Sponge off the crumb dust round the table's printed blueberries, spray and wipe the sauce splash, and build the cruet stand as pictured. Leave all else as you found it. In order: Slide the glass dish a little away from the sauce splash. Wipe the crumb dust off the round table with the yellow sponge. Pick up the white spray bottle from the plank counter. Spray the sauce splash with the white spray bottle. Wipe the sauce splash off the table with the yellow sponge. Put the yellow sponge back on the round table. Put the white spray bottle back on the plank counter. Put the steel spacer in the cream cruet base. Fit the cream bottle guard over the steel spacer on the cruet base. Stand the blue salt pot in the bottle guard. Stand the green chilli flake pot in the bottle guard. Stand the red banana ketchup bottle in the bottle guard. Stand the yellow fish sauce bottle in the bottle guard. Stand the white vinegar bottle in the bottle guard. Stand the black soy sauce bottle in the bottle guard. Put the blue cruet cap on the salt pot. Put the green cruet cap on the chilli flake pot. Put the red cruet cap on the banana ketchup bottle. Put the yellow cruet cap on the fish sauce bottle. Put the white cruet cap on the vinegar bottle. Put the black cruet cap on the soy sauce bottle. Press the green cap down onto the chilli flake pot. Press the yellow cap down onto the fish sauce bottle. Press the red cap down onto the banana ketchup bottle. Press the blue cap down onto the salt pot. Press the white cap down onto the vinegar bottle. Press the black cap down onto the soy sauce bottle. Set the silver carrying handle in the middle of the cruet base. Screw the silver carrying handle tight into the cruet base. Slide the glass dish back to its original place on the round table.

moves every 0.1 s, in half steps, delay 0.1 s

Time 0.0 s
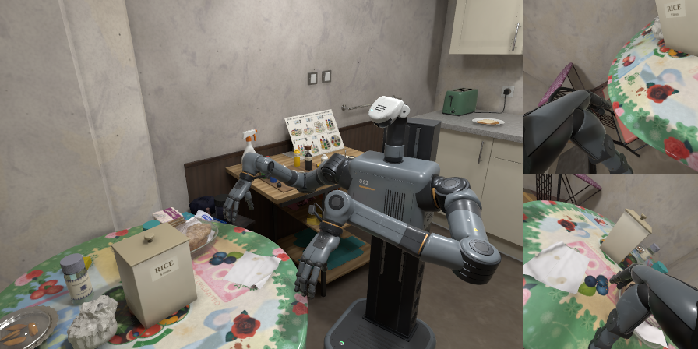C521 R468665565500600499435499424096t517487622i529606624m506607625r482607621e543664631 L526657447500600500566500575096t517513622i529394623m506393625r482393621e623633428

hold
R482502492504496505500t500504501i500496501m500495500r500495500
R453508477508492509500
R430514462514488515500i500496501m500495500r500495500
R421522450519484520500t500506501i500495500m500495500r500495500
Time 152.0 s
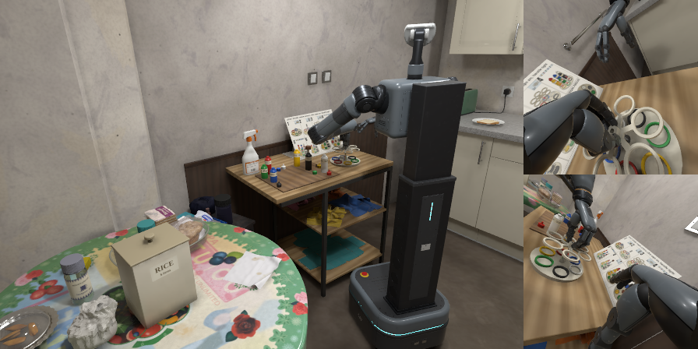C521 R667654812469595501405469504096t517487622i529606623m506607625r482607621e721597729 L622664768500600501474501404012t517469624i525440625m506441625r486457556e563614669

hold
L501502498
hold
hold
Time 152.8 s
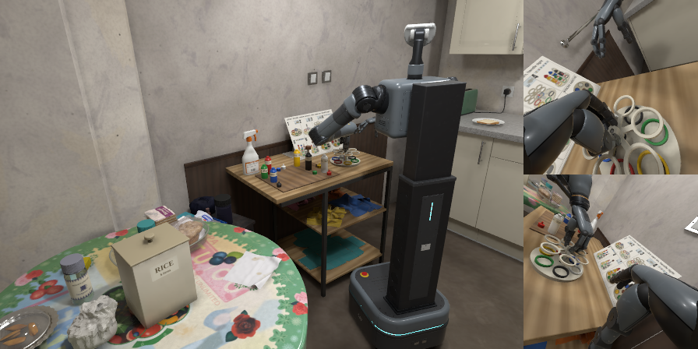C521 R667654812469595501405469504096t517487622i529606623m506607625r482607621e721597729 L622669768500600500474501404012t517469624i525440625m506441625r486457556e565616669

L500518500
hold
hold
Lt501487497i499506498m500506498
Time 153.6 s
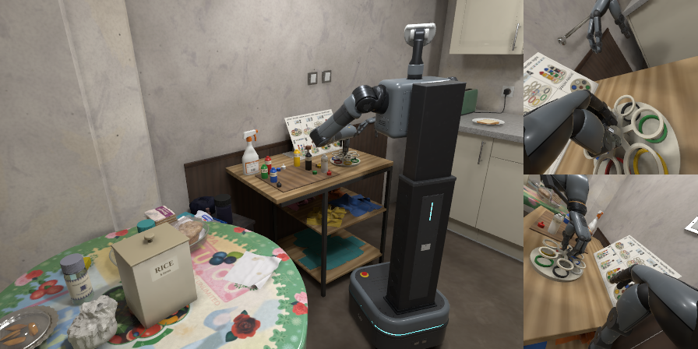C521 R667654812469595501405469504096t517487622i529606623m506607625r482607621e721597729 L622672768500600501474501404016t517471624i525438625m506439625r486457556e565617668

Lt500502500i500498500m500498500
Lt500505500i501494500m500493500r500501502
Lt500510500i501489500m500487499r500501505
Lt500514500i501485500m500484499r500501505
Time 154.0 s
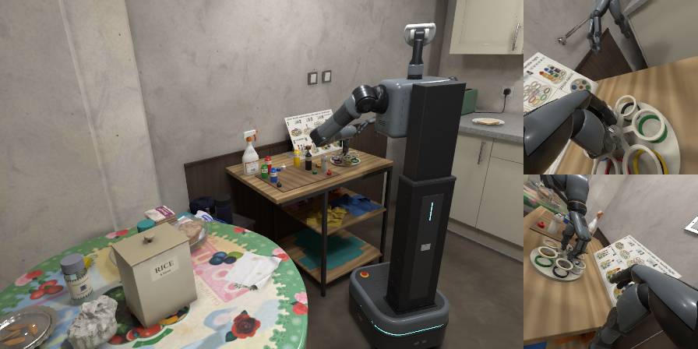C521 R667654812469595501405469504096t517487622i529606623m506607625r482607621e721597729 L622672768500600501474501404032t517478624i526429625m506430625r487458560e565617668

Lt500516500i502484500m500483500r500501505
Lt500511500m500489500r500501505
Lr500501504
Lr500501503
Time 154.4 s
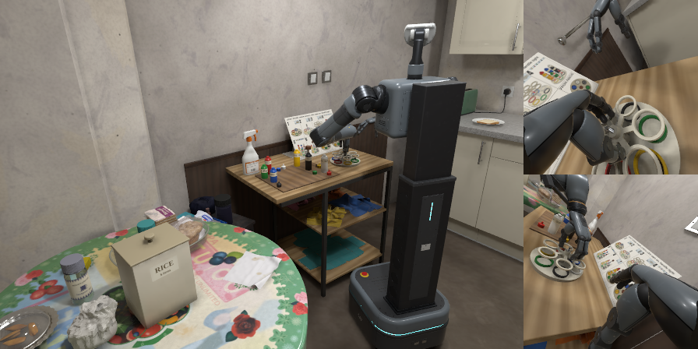C521 R667654812469595501405469504096t517487622i529606623m506607625r482607621e721597729 L622672768500600501474501404058t517491624i527416625m506416625r487459566e565617668

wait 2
L500498500
L500492500e494492503
L501462498
L498434496
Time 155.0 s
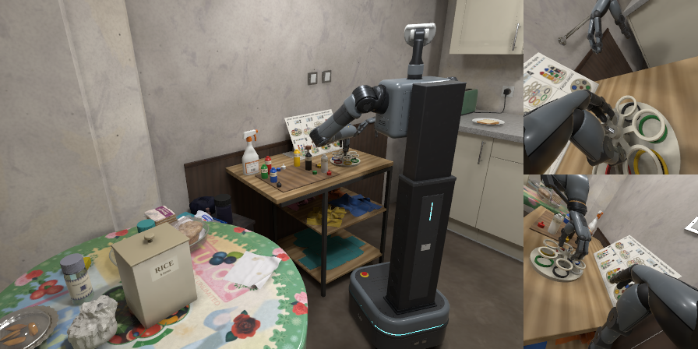C521 R667654812469595501405469504096t517487622i529606623m506607625r482607621e721597729 L622671767500600501474501404059t517491624i527416625m506416625r487460566e564615669

L474422485500496500500
L449430468500488500500
L426458453500482500500
L410482444500480500500
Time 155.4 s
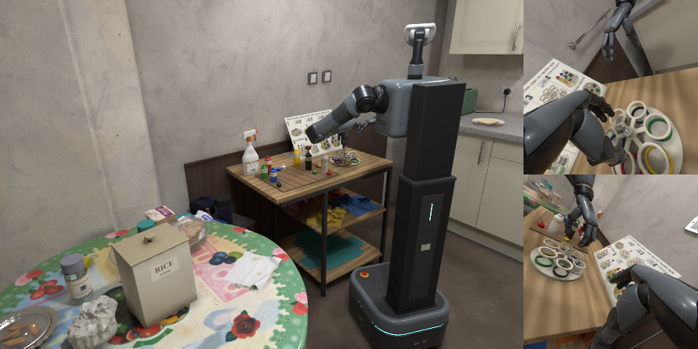C521 R667654812469595501405469505096t517487622i529606623m506607625r482607621e721597729 L612656762500600501481501402059t517491624i527416625m506416625r487460566e556610662

L403496440498478499500
L403498440497478501500e455464418
L405498441499478502500
L405496441500478500500
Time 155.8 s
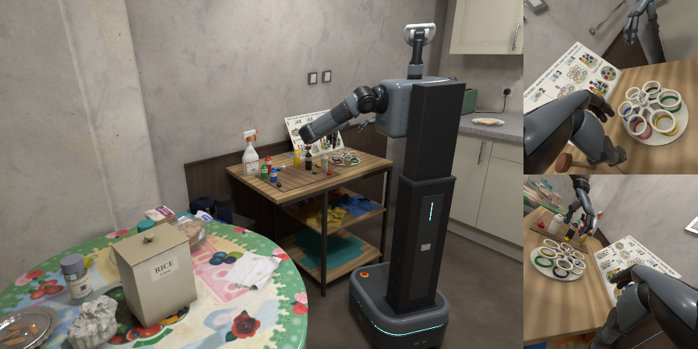C521 R667654812469595501405469504096t517487622i529606623m506607625r482607621e720597729 L594655750500600501495501400059t517491624i527416625m506416625r487460566e546604644

L405498441498478499500
L407498442499478502500
L407498442499480502500
L405498441500478500500
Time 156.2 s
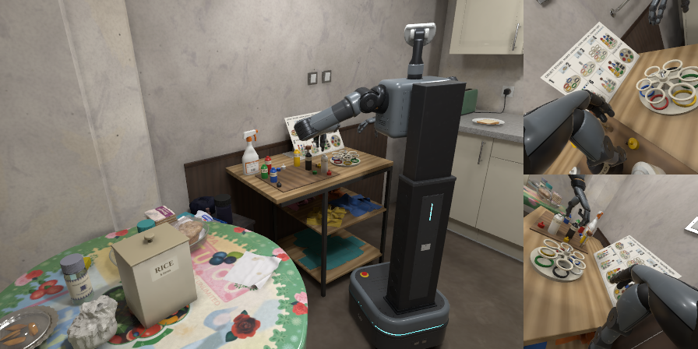C521 R667654812469595501405469504096t517487622i529606623m506607625r482607621e721597729 L573654738500600501512501401059t517491624i527416625m506416625r487460566e541593627

L405496441500478500500e489428438
L405496441497478501500
L406496443497478501500
L406498443500478500500
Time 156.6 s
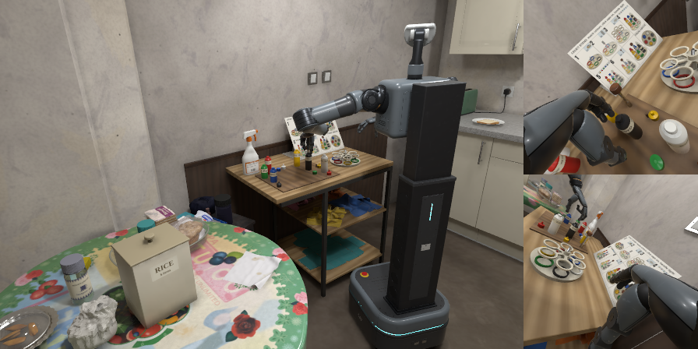C521 R667654812469595501405469504096t517487622i529606623m506607625r482607621e721597729 L550653723500600500530500405059t517491624i527416625m506416625r487460566e540578615

L405498441500478500500
L403498440499478502500
L403498440499478502500
L403498440499478502500
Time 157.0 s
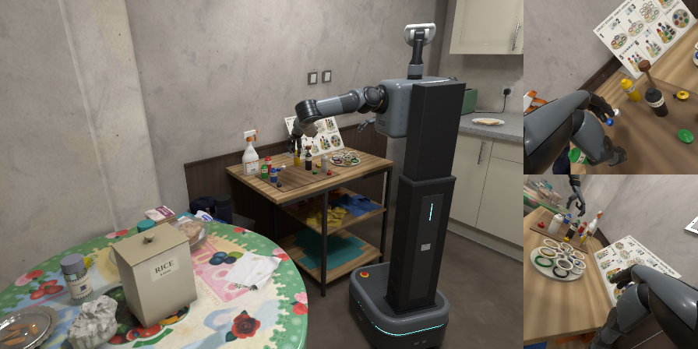C521 R667654812469595501405469504096t517487622i529606623m506607625r482607621e721597729 L531653712500600501543500410059t517491624i527416625m506416625r487460566e543571604

L405498441500478500500
L406500443500478500500e513492473
Re499496502 L416518449499480502500e507500488
L433538459499484502500
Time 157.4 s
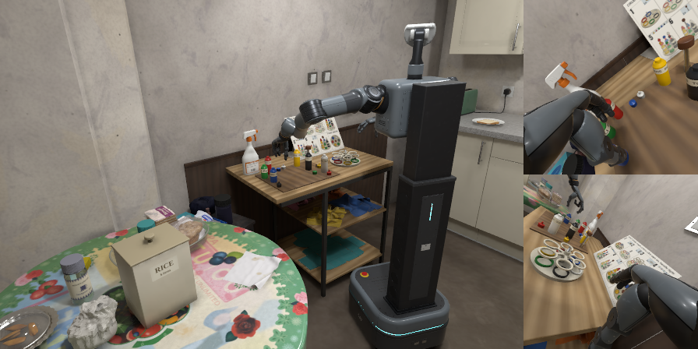C521 R667654812469595501405469504096t517487622i529606623m506607625r482607621e720597729 L509654698500600501559500419059t517491624i527416625m506416625r487460566e546570598

L462550478
L487548495
L500532500
hold
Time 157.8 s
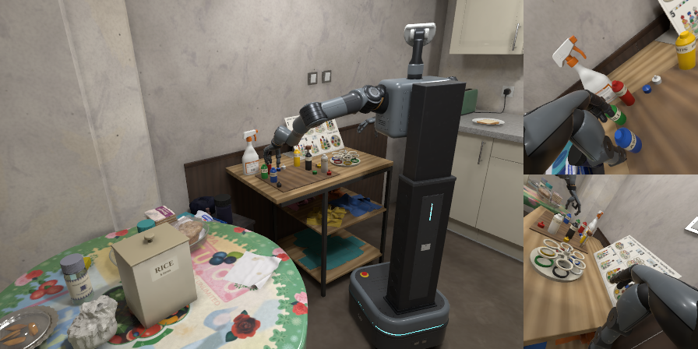C521 R666654812470595501405470504096t517487622i529606623m506607625r482607621e721597729 L504663695500600500561500421059t517491624i527416625m506416625r487460566e546576599

hold
hold
L498520499t500498500i500503500m500503500
L497538498t500496500i500505500m500505500
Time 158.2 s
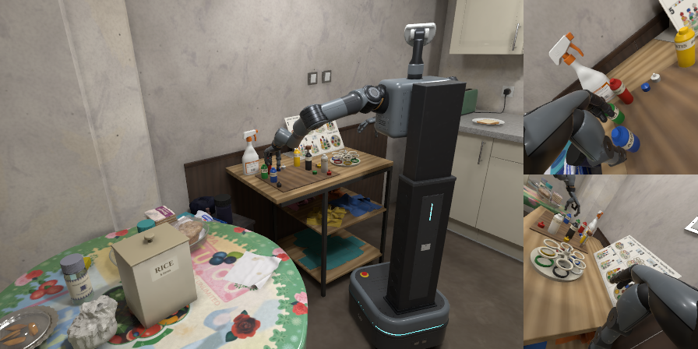C521 R667654812469595501405469504096t517487622i529606623m506607625r482607621e721597729 L504665695500600500561500421058t517491624i527416625m506416625r487460566e546577599

L497544498m500505500
L498538499500498500500t500496500i500505500m500505500
L500522500t500496500i500505500m500505500
L500506500500500500500t500496500i500505500m500505500
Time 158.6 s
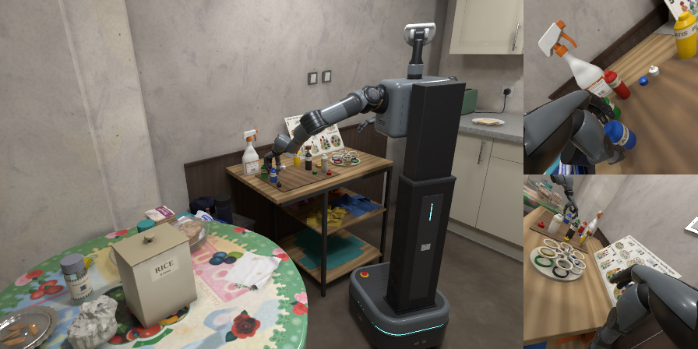C521 R666654812470595501405470504096t517487622i529606623m506607625r482607621e721597729 L504672695500600500562500421048t517487624i526422625m506422625r487460566e547584600

L501500498t500496500i499505500m500505500
Lt500496500i499505500m500505500
Lt500495500i499505500m500505500
Lt500495500i499506500m500505500
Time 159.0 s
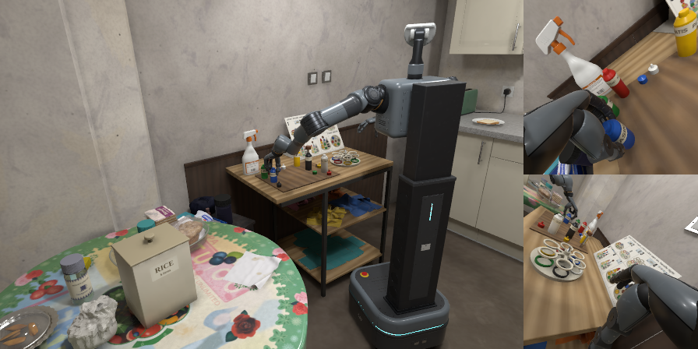C521 R667654812469595501405469504096t517487622i529606623m506607625r482607621e721597729 L504673695500600500562500421037t517482624i526428625m506428625r487460566e547584600

Lt500499500i500503500m500505500
Lt500496499i500502499m500502499
Lt500489498i500504499m500503498r500500498
Lt501482496i499507498m500505497r500500497
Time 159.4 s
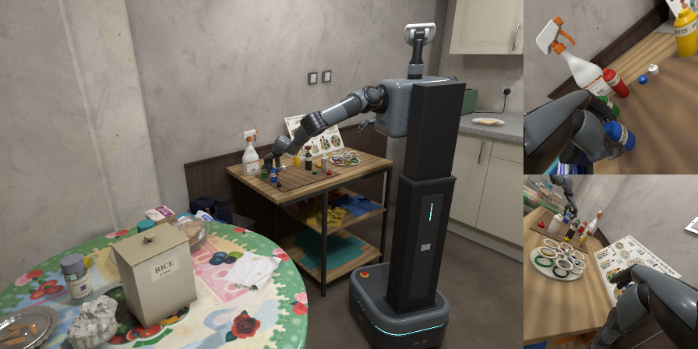C521 R667654812469595501405469504096t517487622i529606623m506607625r482607621e721597729 L504673695500600500562500421034t517481624i526430625m506431625r487460566e547584600

L500494500m500507497
L500466500t502483497i499509498m500508498r500500497
L500432500r500500497
L502404501
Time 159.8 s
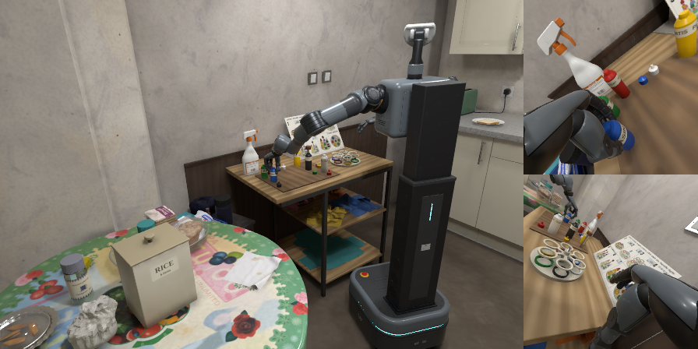C521 R666654812470595501405470504096t517487622i529606623m506607625r482607621e721597729 L504668695500600500562500421032t517479623i526430625m506431624r487460562e546578599

L507394504r500500497e499432486
L524396518500504500500e510476478
Re497498501 L540412530500506500500e514520480
L563442548500508500500r500499498e503530499
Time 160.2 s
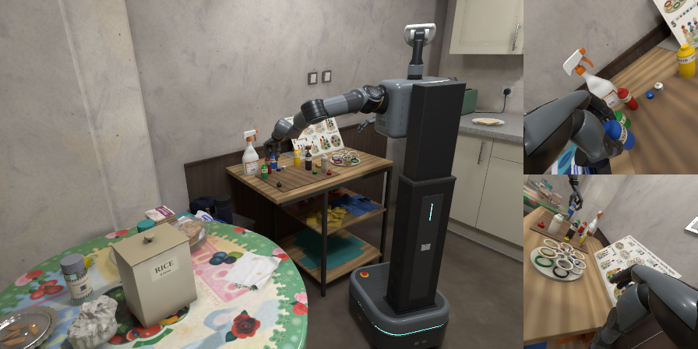C521 R667653812469595502405469504096t517487622i529606623m506607625r482607621e720596729 L508644698500600501560501420032t517479624i526430625m506431625r487460559e548572595

L579476559498512499500e488520525
L587492569498514499500e478504543
L589498570500514500500r500499499e474496552
L592500569500514500500e473490558
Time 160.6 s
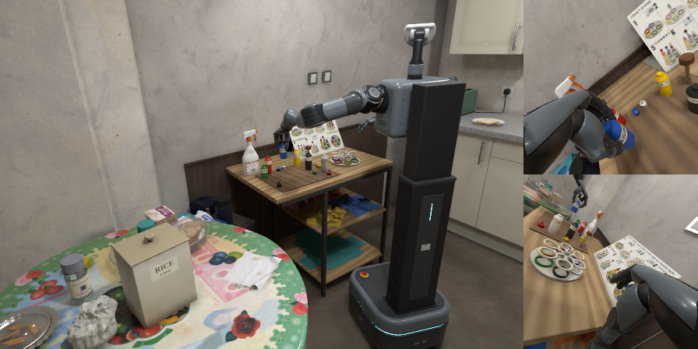C521 R667654812470595501405470505096t517487622i529606623m506607625r482607621e721597729 L526641712500600500552500415032t517479624i526430625m506431625r487458557e544574603

L588498567500512500500e474488566
L588498567501512498500e476492569
L588498567501514498500e481510570
L586498568501514498500e488542569
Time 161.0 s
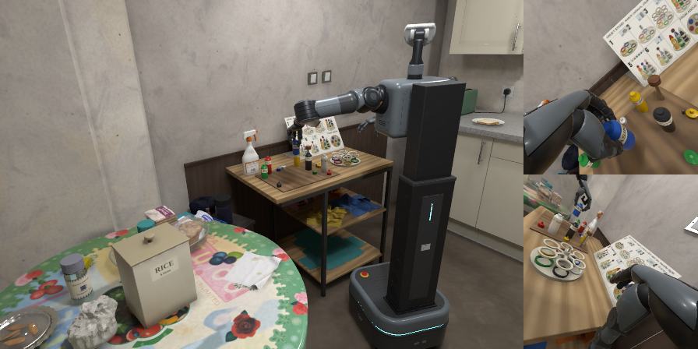C521 R667654812470595502405469505096t517487622i529606623m506607625r482607621e721598729 L543641725500600500545500411032t517479624i526430625m506431625r487458557e539573618

L587498569503512499500e496566571
L589498570503512499500
L589498570500514500500
L591496571500514500500
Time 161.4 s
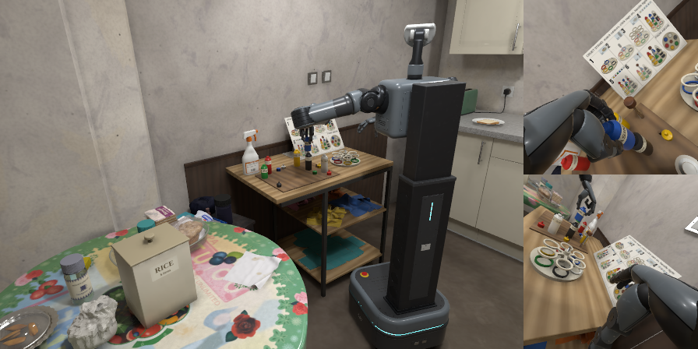C521 R666654812470595501405470504096t517487622i529606623m506607625r482607621e721598729 L562641740500600500537500407032t517479624i526430625m506431625r487458557e539588634

L589498570501514498500
L589498570501514498500
L588498567503512499500
L588498567502512501500
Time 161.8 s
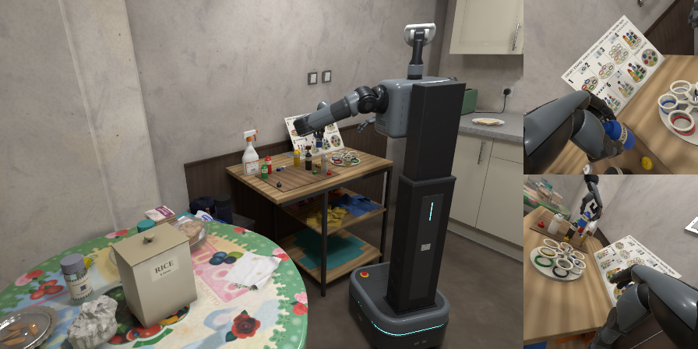C521 R667654812470595501405470505096t517487622i529606623m506607625r482607621e721598729 L581641755500600500527500404032t517479624i526430625m506431625r487458557e545600653

L590498568500514500500
L589500570501514498500e548514585
L583510564501512498500e548510574
L562540549503508499500
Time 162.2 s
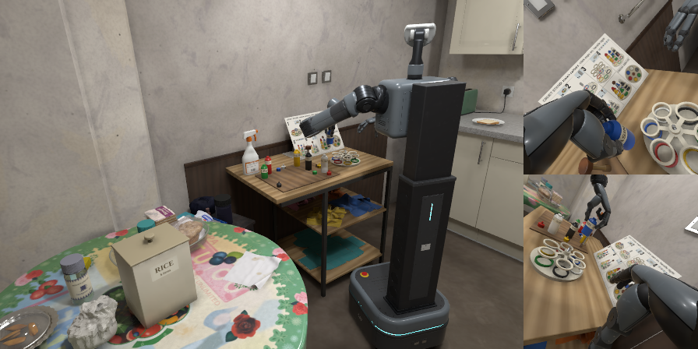C521 R667654812470595501405470505096t517487622i529606623m506607625r482607621e721597729 L601642770500600500517500401032t517479624i526430625m506431625r487458557e556604672

L537570528503506499500
L515574511
L502560501501500498500
L497536498
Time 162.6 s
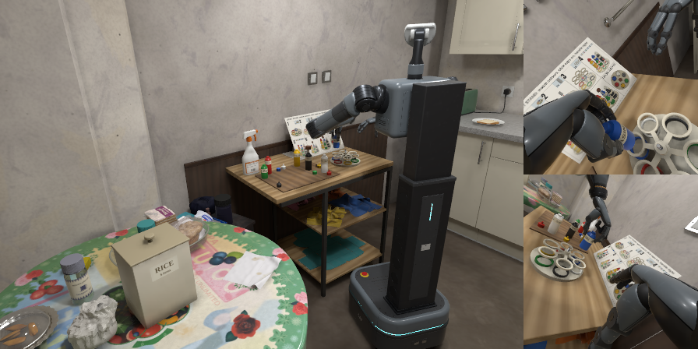C521 R667654812470595501405469505096t517487622i529606623m506607625r482607621e721597729 L608656776500600500513500401032t517479624i526430625m506431625r487458557e562609674

L498516499
hold
hold
L498500499
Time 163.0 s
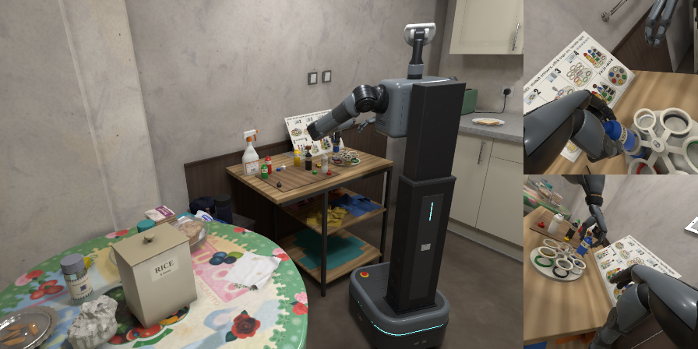C521 R667654812469595501405469504096t517487622i529606623m506607625r482607621e721597729 L608658776501600500514500401032t517479624i526430625m506431625r487458557e562610674

hold
hold
L499506497
L500514496501500503500
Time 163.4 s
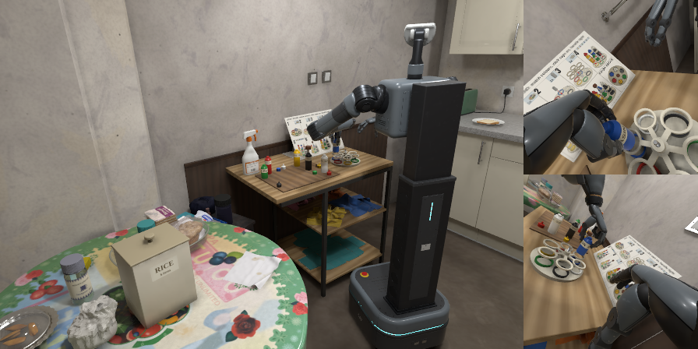C521 R667654812469595501405469504096t517487622i529606623m506607625r482607621e721597729 L608659775501600500514500401032t517479624i526430625m506431625r487458557e562610673

L502520497
L501522498
L500524500
L500528500
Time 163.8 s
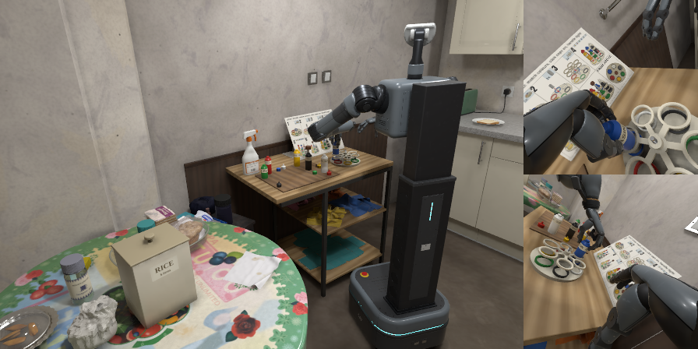C521 R667654812469595501405469504096t517487622i529606623m506607625r482607621e721597729 L608663775499600501514501401032t517479624i526430625m506431625r487458557e563612673

L500528500
L500528500
L501526498e502502501
L501522498
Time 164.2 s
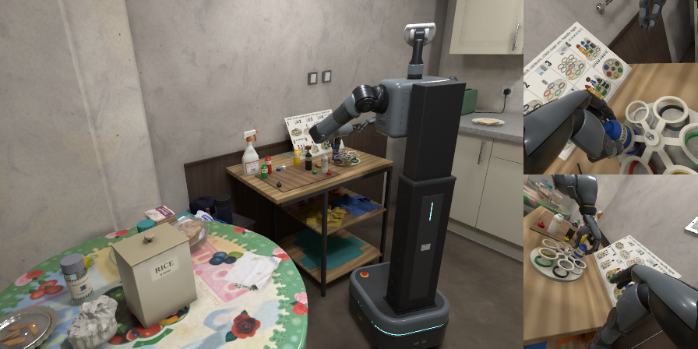C521 R667654812469595501405469504096t517487622i529606623m506607625r482607621e721597729 L608670775499600501514501401032t517479624i526430625m506431625r487458557e565613672

L498512499
Lt503484496m500508497r500499499
hold
hold
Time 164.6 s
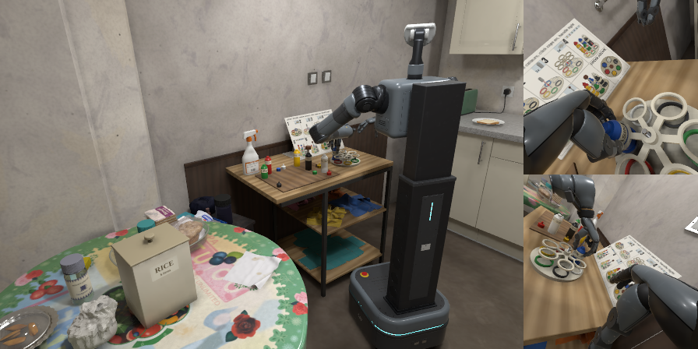C521 R667654812469595501405469504096t517487622i529606623m506607625r482607621e721597729 L608671775500600501514501401032t518479623i526430625m506431624r486457556e565614672

Lt501492499i500505499m500504499
Lt499500500i500501500m500500501r500501501
L500498500t499501500i500499500m500499500
Lt499501500i500498500m500498500
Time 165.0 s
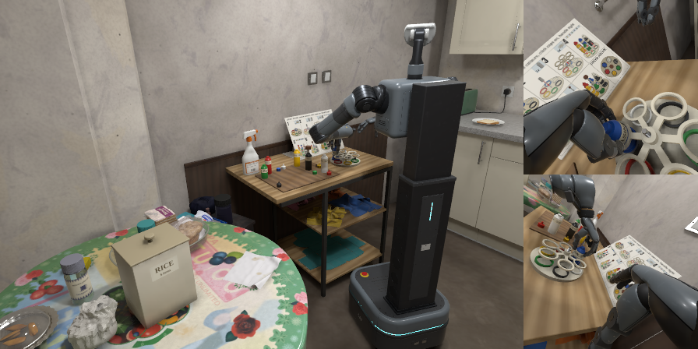C521 R667654812469595501405469504096t517487622i529606623m506607625r482607621e721597729 L608671775500600501514501401035t518481624i526429625m506430625r486458557e565614672

Lt500501500i500497500m500497500
Lt500502500i500497500m500497500
Lt500507500i501492500m500491500r500501503
Lt500510500i501489500m500488500r500501505
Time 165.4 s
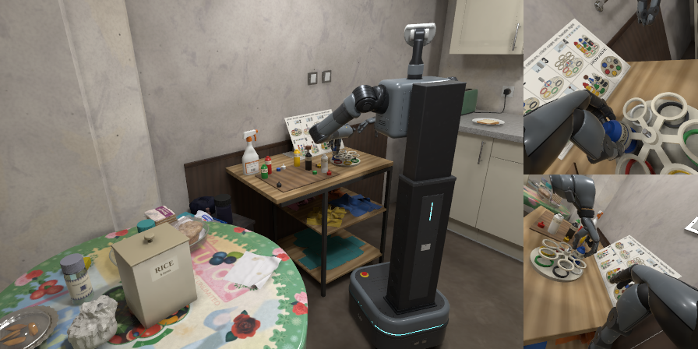C521 R667654812469595501405469504096t517487622i529606623m506607625r482607621e721597729 L608671775500600501514501401046t517486624i526423625m506423625r487458558e565613672

Lt500507500r500501505
Lr500501506
Lr500501505
hold
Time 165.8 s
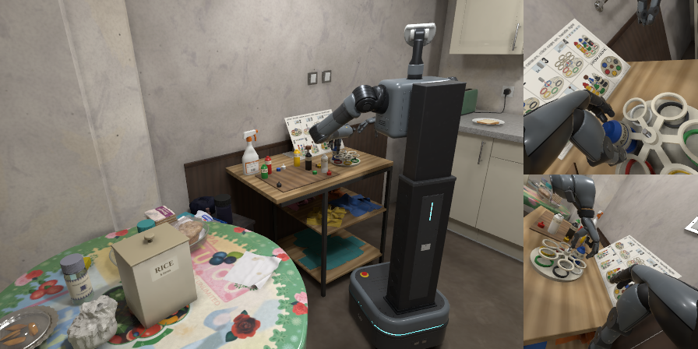C521 R667654812469595501405469504096t517487622i529606623m506607625r482607621e721597729 L608671775500600501514501401058t517491624i527416625m506416625r487460565e565613672

hold
L500498500
L500480500
L500446500
L492420493
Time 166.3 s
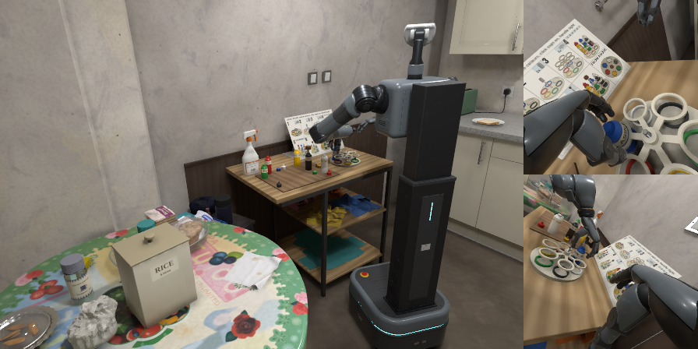C521 R667654812469595501405469504096t517487622i529606623m506607625r482607621e721597729 L608666775500600501514501401058t517491624i527416625m506416625r487460566e563612673

L476408486500498500500
L452426472498492499500
L426458457498488499500
L407488449500486500500e449476436
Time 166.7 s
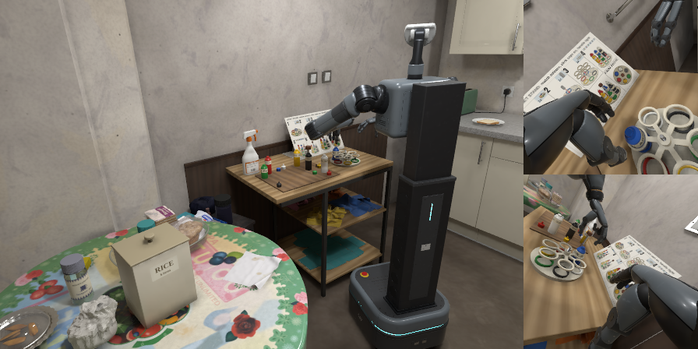C521 R667654812469595501405469505096t517487622i529606623m506607625r482607621e721597729 L600652771500600501517501402058t517491624i527416625m506416625r487460566e555607667

L402498446500486500500e450472430
L402500446500484500500e456470428
L402500446499484502500
L402502446497486501500
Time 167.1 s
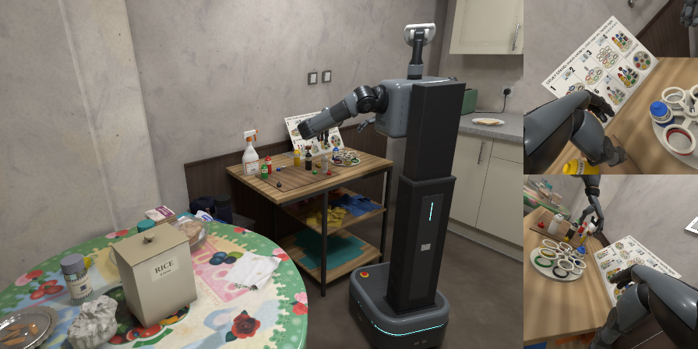C521 R666654812469595501405469504096t517487622i529606623m506607625r482607621e721598729 L576651758500600501530501405058t517491624i527416625m506416625r487460566e545601651

L404502447498486499500
L404502447500486500500
L405500445500486500500
L404500447500486500500
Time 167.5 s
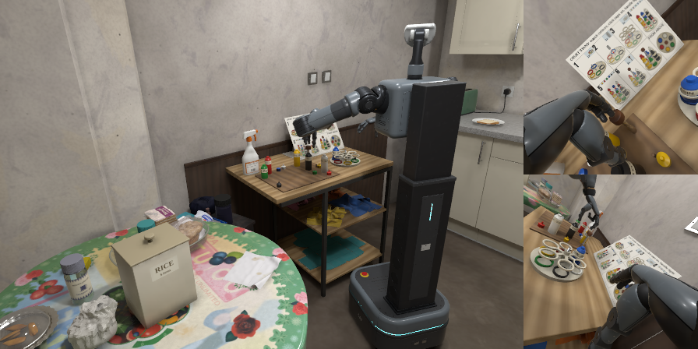C521 R667654812469595501405469504096t517487622i529606623m506607625r482607621e721598729 L558652748500600501538500408058t517491624i527416625m506416625r487460566e540592636

L404500447499484502500e486442448
L404500447499484502500
L404500447500486500500
L402502446500486500500
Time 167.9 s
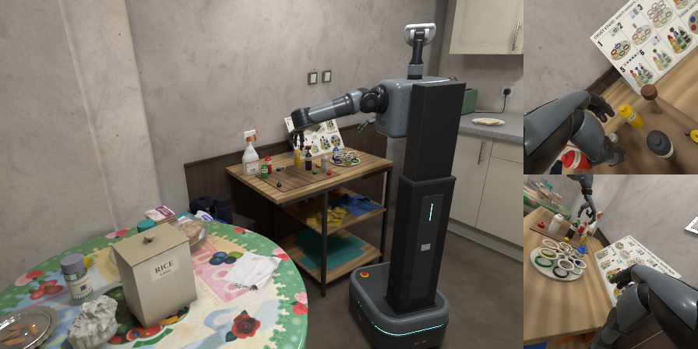C521 R667654812469595501405469504096t517487622i529606623m506607625r482607621e721597729 L537652736500600500548500413058t517491624i527416625m506416625r487460566e538579625

L404502447500486500500
L402502446500484500500
L403500448500484500500
L403500448499486502500e502454492
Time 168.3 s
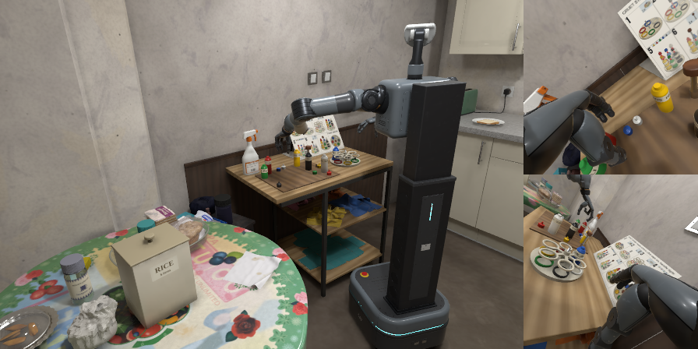C521 R667654812469595501405469504096t517487622i529606623m506607625r482607621e721597729 L516652724500600501558500418058t517491624i527416625m506416625r487460566e538569620

L404500447499486502500
L411512451500486500500
L423532458500488500500
L447548472500492500500
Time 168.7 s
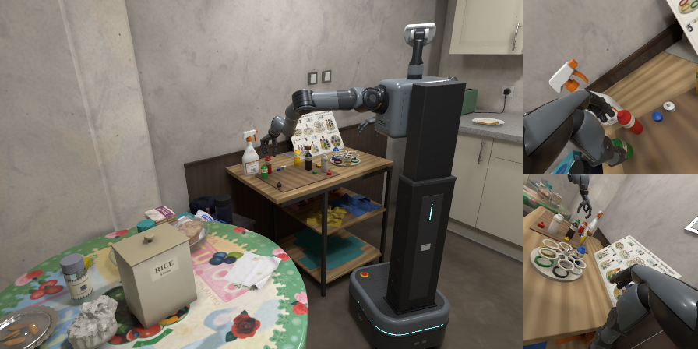C521 R667654812469595501405469504096t517487622i529606623m506607625r482607621e721597729 L494655713500600500567500425058t517491624i527416625m506416625r487460566e538566618

L476554486
L495542497
L502520501
hold
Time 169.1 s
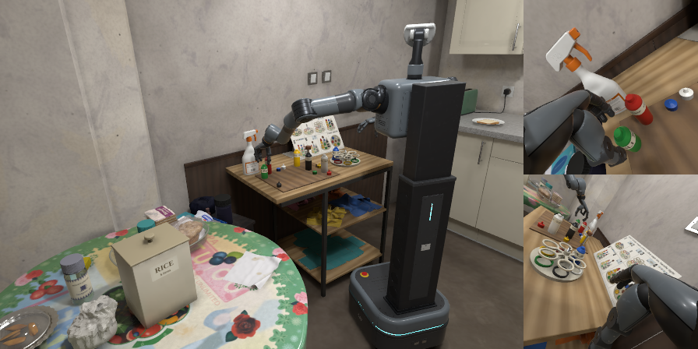C521 R666654812470595501405470504096t517487622i529606623m506607625r482607621e721597729 L491664711501600500568500426058t517491624i527416625m506416625r487460566e539574618

hold
hold
L500520500t500495500i500505500m500505500
L500538500
